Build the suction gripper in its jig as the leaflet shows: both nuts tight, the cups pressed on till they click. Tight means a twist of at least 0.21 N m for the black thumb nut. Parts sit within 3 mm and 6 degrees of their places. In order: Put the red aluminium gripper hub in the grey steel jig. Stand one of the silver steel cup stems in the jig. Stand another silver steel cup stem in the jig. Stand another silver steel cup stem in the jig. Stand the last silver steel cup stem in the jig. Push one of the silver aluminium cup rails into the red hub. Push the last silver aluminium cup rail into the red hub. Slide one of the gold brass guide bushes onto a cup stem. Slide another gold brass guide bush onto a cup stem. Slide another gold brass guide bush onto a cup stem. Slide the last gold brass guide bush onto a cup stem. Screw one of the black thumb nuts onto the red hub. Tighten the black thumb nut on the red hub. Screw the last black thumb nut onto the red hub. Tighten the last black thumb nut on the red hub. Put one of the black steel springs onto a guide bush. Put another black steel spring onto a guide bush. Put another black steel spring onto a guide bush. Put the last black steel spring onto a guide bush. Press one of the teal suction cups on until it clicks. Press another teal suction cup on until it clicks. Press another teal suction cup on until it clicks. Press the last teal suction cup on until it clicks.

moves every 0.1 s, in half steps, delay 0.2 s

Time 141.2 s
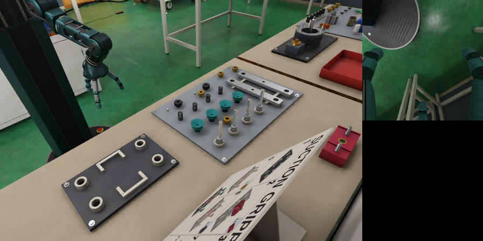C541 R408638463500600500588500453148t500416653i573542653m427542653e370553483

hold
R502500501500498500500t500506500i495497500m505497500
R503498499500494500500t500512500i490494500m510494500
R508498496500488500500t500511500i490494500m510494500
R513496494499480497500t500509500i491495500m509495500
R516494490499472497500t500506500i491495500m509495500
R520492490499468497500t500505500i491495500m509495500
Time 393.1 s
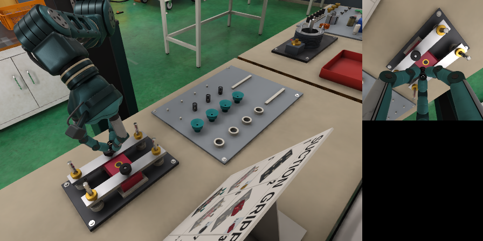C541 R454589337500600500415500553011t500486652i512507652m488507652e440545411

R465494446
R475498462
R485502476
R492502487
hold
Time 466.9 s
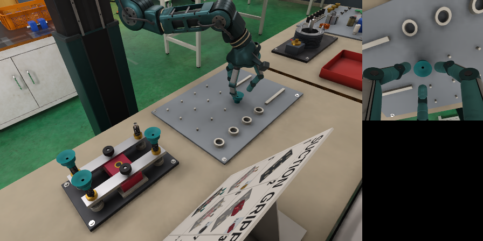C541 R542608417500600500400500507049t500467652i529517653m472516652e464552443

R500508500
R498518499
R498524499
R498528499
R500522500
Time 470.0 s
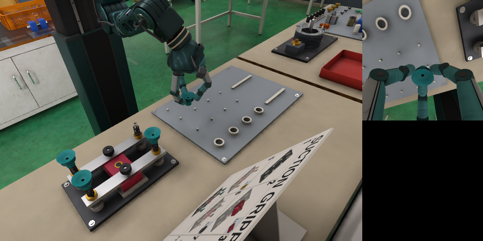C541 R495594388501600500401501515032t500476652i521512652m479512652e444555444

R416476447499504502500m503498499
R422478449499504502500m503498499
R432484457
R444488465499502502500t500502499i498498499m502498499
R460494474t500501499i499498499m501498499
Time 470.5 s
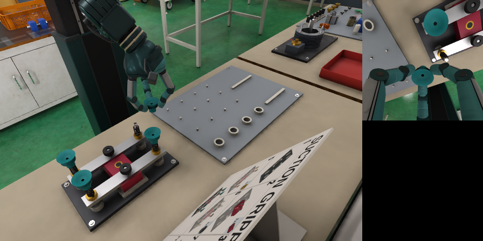C541 R472588374501600500402501520032t500476652i521512652m479512652e443554437

R476498484501502503500i498498499m501498499
R490500492i498498500m501498500
R497502497m502498500
Rm502498500
Ri498498499m502498499
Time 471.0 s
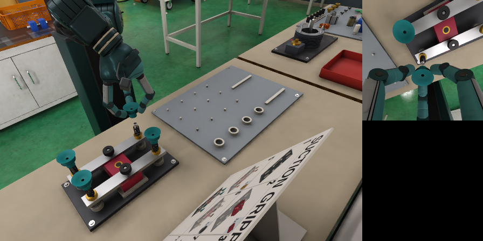C541 R464587369500600500402500521033t500475651i521512652m478513652e442553433

Ri498498499m502498499
R500506500i498498499m502498499
R502516501i498498499m502498499
R502522501i498498499m502498499
R503518499i498498499m502498499
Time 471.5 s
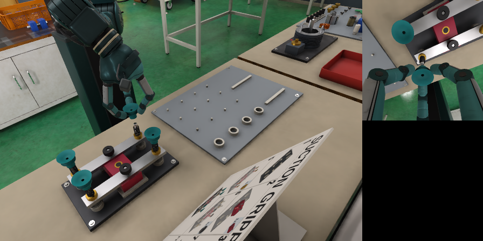C541 R464588368500600500402500521033t500475651i521512652m478512652e442553434

R501514498i498498499m502498499
R500514500t500502500i498498499m502498499
R500514500i498498499m502498499
R500512500
R500508500
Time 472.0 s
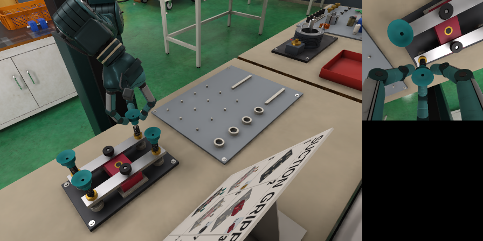C541 R465593368500600500402499521034t500475652i521512652m478513652e442554435

Ri498497499m503497499
Ri497497498m503497498
Ri497497498m503497498
Ri497497499m503497499
Rt500508497i491493496m510493496
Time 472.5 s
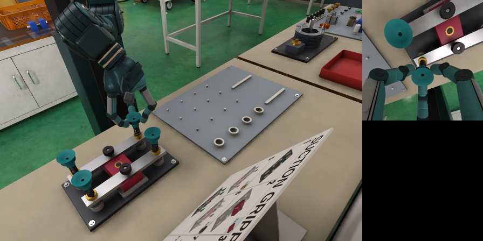C541 R465594368500600500402500521034t500475652i521512652m478513652e442554435

Rt500516493i481487490m520487490
Rt500523488i472483482m528482482
Rt500523488i472483481m528482481
R500504500t500523488i472483481m528482481
R500512500t500523488i472482481m529482481
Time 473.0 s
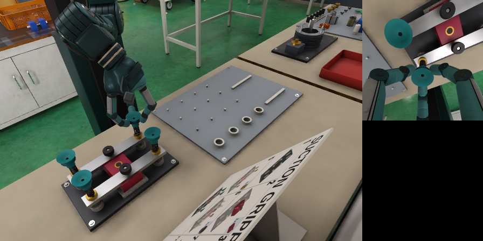C541 R465594368500600500402500521030t500477651i520511651m479512651e442554435

R499516502i472483482m529482481
R499514502i472483482m529482481
R499518502500500500500i472483481m528482481
R500520500i472483482m528482482
R500522500i471483481m529483482
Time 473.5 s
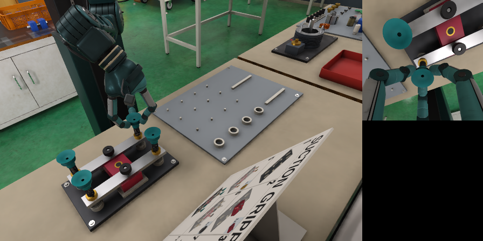C541 R465596368500600499402500521029t500477651i519511651m480512651e442554436

hold
hold
R499510502
R499502502
R500496500
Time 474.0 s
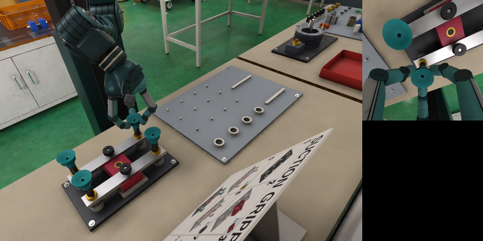C541 R465596368500600499402501521029t500477650i519511651m480512650e442554436

R500490500
R499488502
hold
hold
R500496500
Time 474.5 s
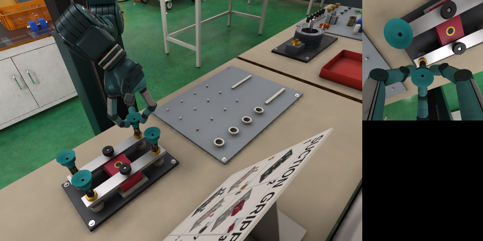C541 R465595368500600500402500521030t500477651i519511651m480512651e442554436

Rt500518492i477487487m523487487
R500500500t500506498i492495497m508495497
R500504500t500499500i501500500m500500501
R500504500m499500500
Rt500499499i501501499m499501499
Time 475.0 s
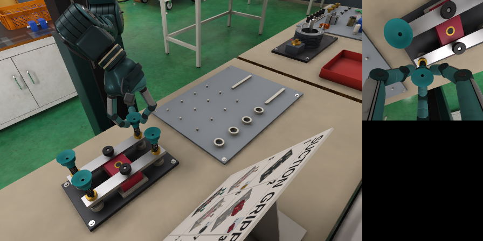C541 R465595368500600500402500521032t500475651i521512652m478512652e442554436

Rt500498499i501501499m499501499
Rt500495500i506503500m495503500
Rt500493501i506504501m494503501
Rt500495501
R499500502
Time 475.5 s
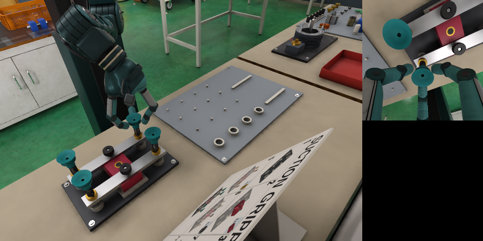C541 R465595368500600500402500521044t500470651i526515652m474515652e442554436

Rt500499501
hold
hold
R500490500
R500476500
R499454502500502500500i501501500
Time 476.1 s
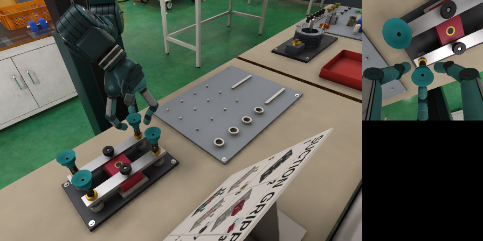C541 R464594368500600500402500521049t500467652i528516652m471516652e442554436

R499434504500506500500
R496424513500516500500
R493424527500526500500
R490436537502532501500
R489448539502534501500
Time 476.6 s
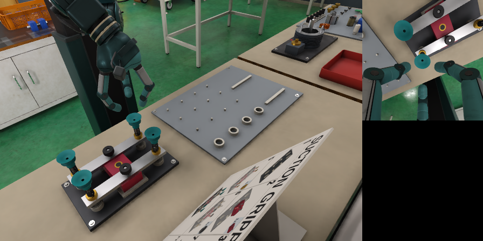C541 R464577372500600499405500533050t500467653i529517652m471517652e442554434

R491458535500534500500
R492464531500532500500
R494470525502526501500
R494476519502520501500
R496484513502512501500
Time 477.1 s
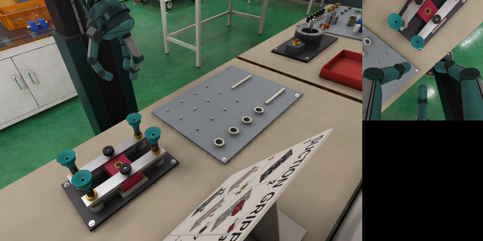C541 R461565381500600500419500559050t500467653i529517652m471517652e442554438

R497490508500506500500
hold
hold
hold
hold
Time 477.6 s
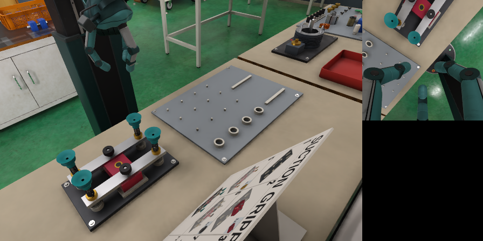C541 R460563383500600500423500564050t500467653i529517652m471517652e442554438

hold
hold
hold
hold
hold
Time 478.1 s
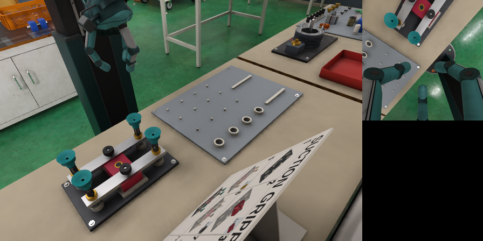C541 R460563383500600500423500564050t500467653i529517652m471517652e442554438

hold
hold
hold
hold
hold
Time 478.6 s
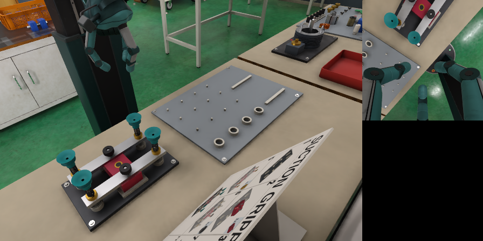C541 R460563383500600500423500564050t500467653i529517652m471517652e442554438

done
